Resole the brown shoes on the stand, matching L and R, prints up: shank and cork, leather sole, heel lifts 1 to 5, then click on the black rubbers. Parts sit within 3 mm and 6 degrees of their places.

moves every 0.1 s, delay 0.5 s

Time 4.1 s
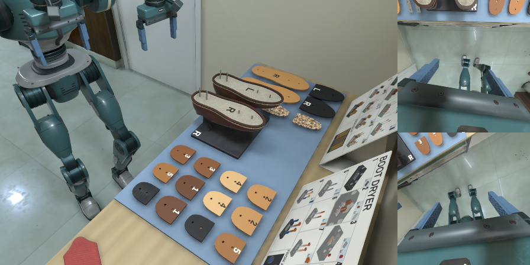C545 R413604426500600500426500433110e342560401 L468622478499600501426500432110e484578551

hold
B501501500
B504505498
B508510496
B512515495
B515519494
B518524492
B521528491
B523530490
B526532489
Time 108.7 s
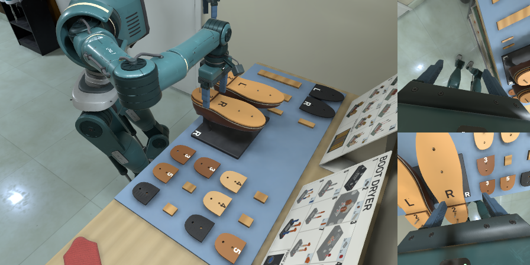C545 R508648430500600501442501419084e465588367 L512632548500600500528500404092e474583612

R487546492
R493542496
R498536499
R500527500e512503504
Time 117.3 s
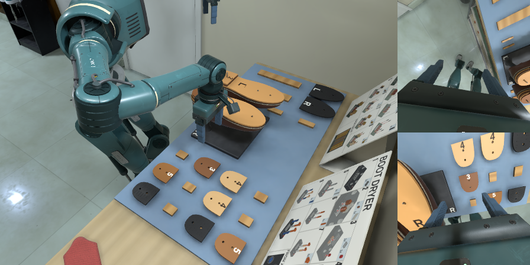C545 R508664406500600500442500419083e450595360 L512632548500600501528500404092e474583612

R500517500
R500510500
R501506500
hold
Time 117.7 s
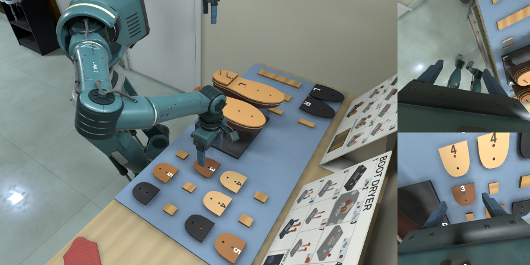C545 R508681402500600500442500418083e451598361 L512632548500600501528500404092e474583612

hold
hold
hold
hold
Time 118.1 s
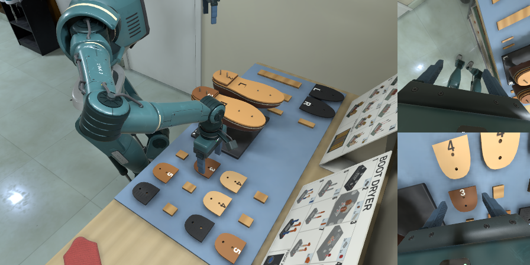C545 R508687402501600500442500419083e453600361 L512632548500600501528500404092e474583612

hold
R500507500501500501500e505499502
R500513501
R500514501
R500513500
R500510500
R500507500
R500504500
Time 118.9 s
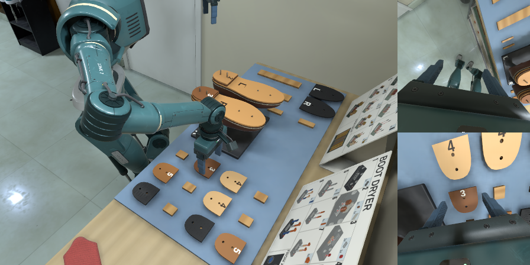C545 R509689402500600501442500418083e454600362 L512632548500600501528500404092e474583612

hold
hold
hold
R500500500500500500482
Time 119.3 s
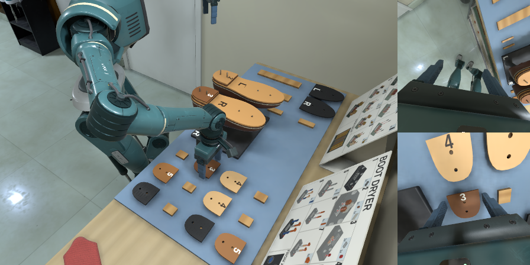C545 R509693402500600501442500418083e456601363 L512632548500600501528501404092e474583612

hold
hold
hold
hold
hold
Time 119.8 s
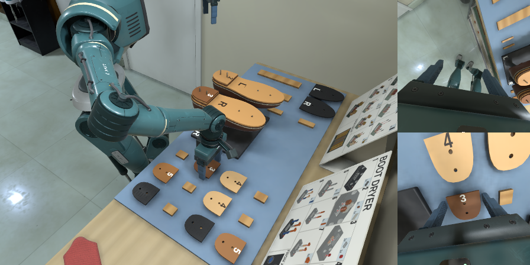C545 R509694402500600501442500419083e456601363 L512632548500600501528500404092e474583612

R500495500
R499485500
R499473500
R500462500
R501455501
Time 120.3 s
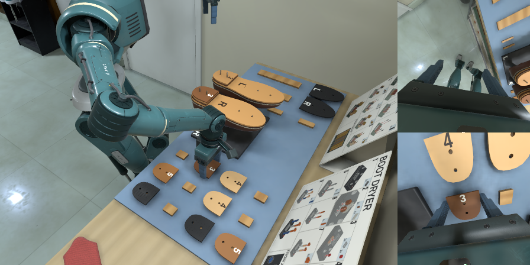C545 R509694402500600501442500419073e456601363 L512632548500600501528500404092e474583612

R501451504
R501451509
R503452515e505487502
R505456523e515486506
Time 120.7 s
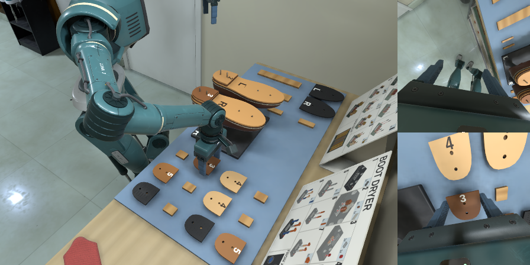C545 R508686402500600501442500419073e452599361 L512632548500600501528501404092e474583612

R507462531e524486510
R509469539e531487514
R510476544e536485519
R511485547
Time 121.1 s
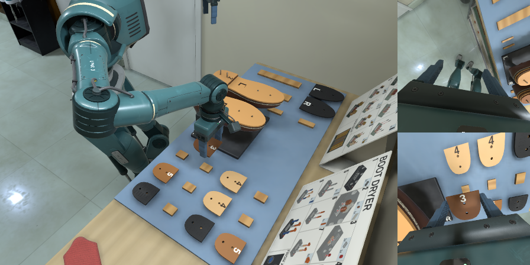C545 R509664405500600501442501419073e450594361 L512632548500600501528501404092e474582612

R512492549
R512496550
R511499550
R511500551
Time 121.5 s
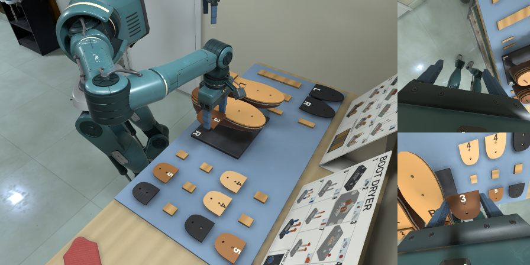C545 R513649420500600500442500419073e463588366 L512632548500600501528501404092e474583612

R512500550
R512500548e528495538
R510501543e523496536
R508501537e518497532
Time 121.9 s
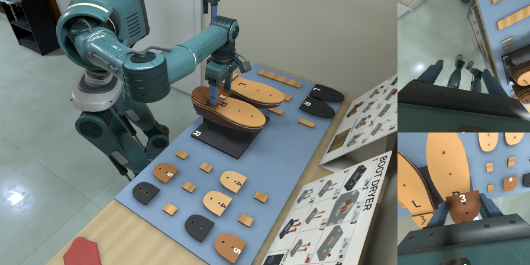C545 R518645441499600500442500419073e480584379 L512632548500600501528501404092e474583612

R507501531
R506502523
R504503514
R502503507
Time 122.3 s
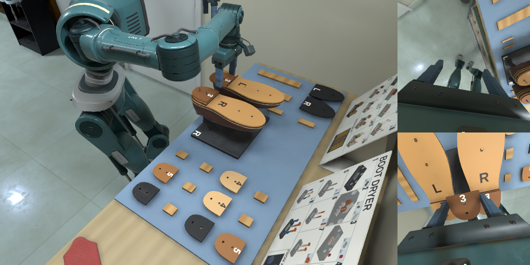C545 R524645462499600500442500419073e493583395 L512632548500600501528501404092e474583612

R500503503
hold
R500501500
hold
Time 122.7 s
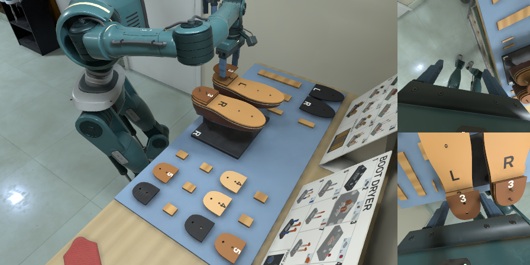C545 R527646474499600500442500419073e498583405 L512632548500600501528501404092e474583612

hold
hold
hold
R500504500499500499500
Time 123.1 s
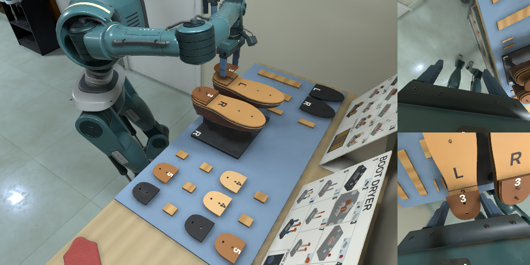C545 R527647475500600500442500419073e499583405 L512632548500600501528501404092e474583612

R499509500
R499511500
R500511500
R500510500
R500508500
R500505500
R500503500
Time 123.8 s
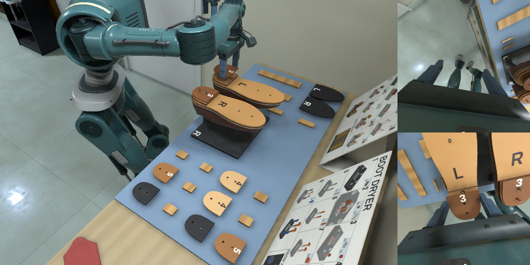C545 R527650475501600500442500419073e499585406 L512632548500600501528500404092e474583612

hold
hold
hold
hold
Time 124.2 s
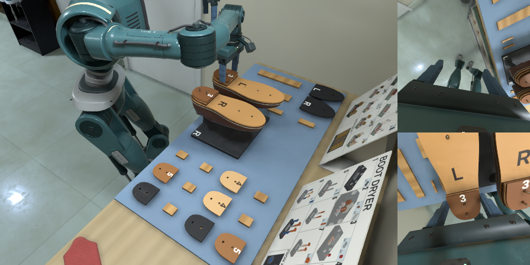C545 R527654475501600500442500419073e499586406 L512632548500600501528500404092e474583612

hold
R500501500500501500510
R500501500500500500507
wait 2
R500494499
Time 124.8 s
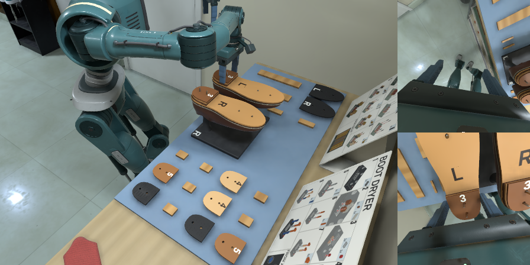C545 R527654475500600500442500419073e499587406 L512632548500600501528500404092e474583612

R500485497
R499481488
R497483474
R496489459
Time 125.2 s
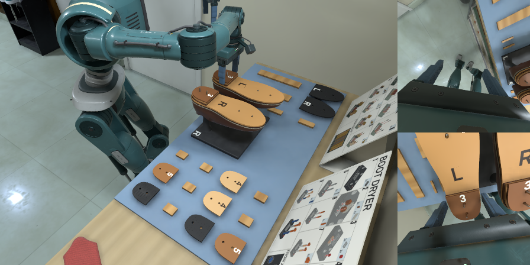C545 R527655475500600500442500419080e499587406 L512632548500600501528500404092e474583612

R496495450
R495501446e472501458
R495504445e469502460
R495506445e468505464
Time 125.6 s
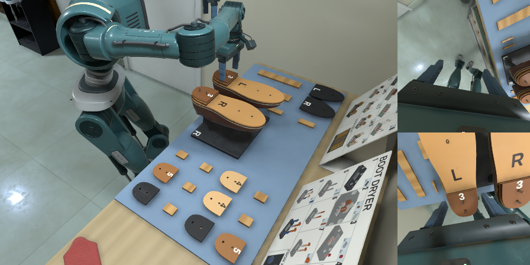C545 R526649472501600500442500419080e496584400 L512632548500600500528500404092e474583612

R495508445
R495508446
R495508446
R495508446
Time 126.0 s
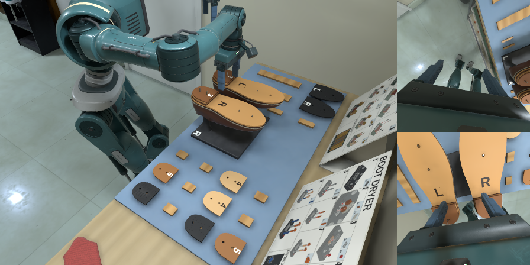C545 R524647450501600500442500419080e484584383 L512632548500600500528500404092e474583612

R495508446
R495508446
R496508446
R496512446
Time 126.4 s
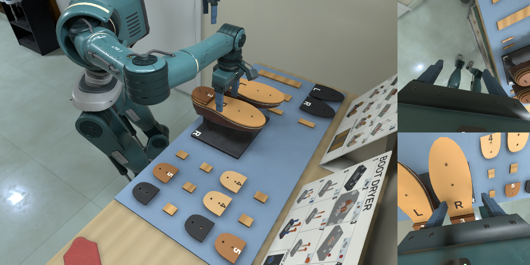C545 R521650426501600500442501419080e468588369 L512632548500600500528500404092e474583612

R496516448
R496522451
R496529455
R497535463
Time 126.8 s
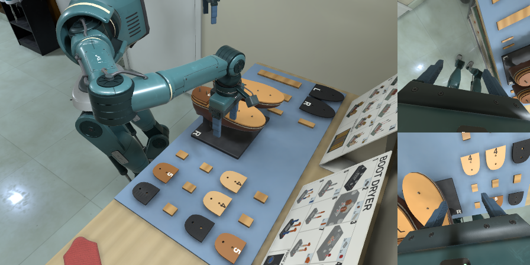C545 R519654402500600500442500419080e453592361 L512632548500600500528500404092e474583612

R498539472e501503499
R499539482e506502500
R500534490
R500527495
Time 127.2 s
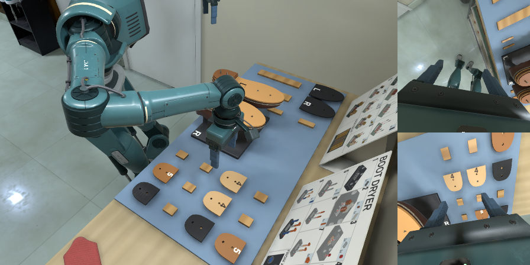C545 R516662380500600500442500419080e443596359 L512632548500600501528500404092e474583612

R500519498
R500512500500501500500
R500506500
R500503500500500500500
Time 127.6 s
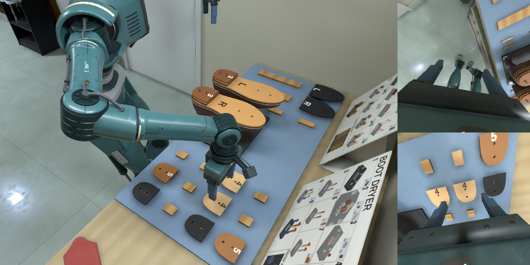C545 R515679369500600500442500418080e445597359 L512632548500600501528501404092e474583612

hold
hold
hold
hold
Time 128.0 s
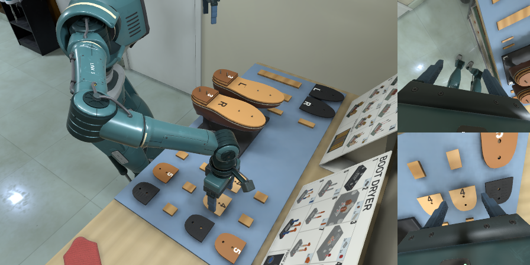C545 R515686368500600500441500419080e447598360 L512632548500600501528500404092e474583612

hold
R501506500
R501513500500500501500
R501515500
R501513501
R500510500
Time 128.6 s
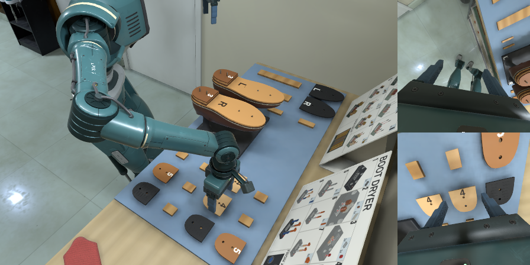C545 R515686368500600500442500419080e447599360 L512632548500600501528500404092e474583612

R501507500
R500504500
hold
R500500500
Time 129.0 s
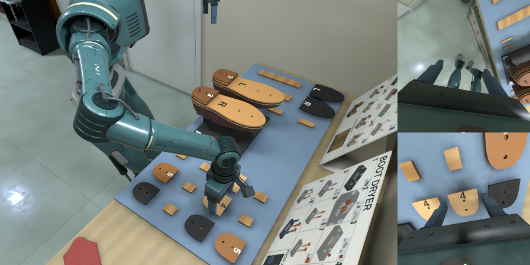C545 R515692368499600500442499419080e450600361 L512632548500600501528501404092e474583612

hold
hold
R500500500500500500483
hold
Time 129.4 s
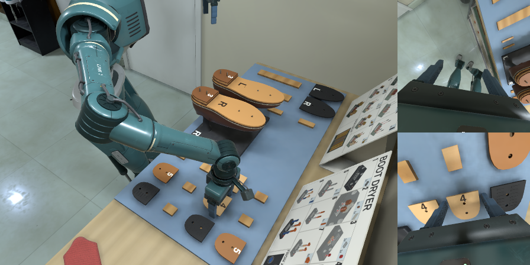C545 R515694368499600500442499419080e451601361 L512632548500600501528500404092e474583612

hold
hold
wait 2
R500494500
R500484501
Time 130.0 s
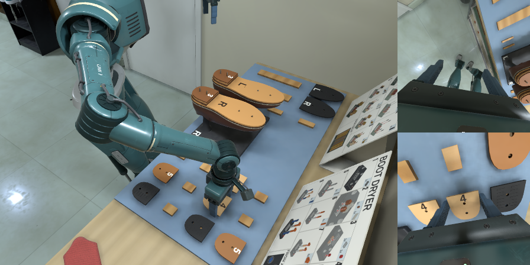C545 R515694368499600500442499419070e451601361 L512632548500600501528500404092e474583612

R500472505
R498463511
R497459519
R496459528
R496463536
